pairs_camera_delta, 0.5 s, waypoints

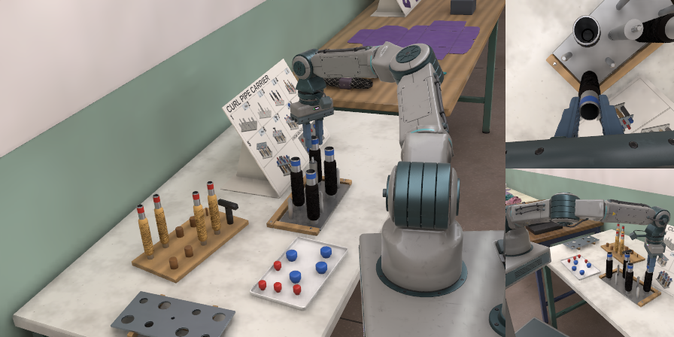R 170 -75 1770, 10 89 45, -89 29 -36, 24. Base. Camera 906, -10 -88 -46

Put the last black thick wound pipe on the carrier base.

position x=+0 y=+1 z=+0 rotation rx=+0.0 ry=+0.1 rz=-0.1 grip=+11
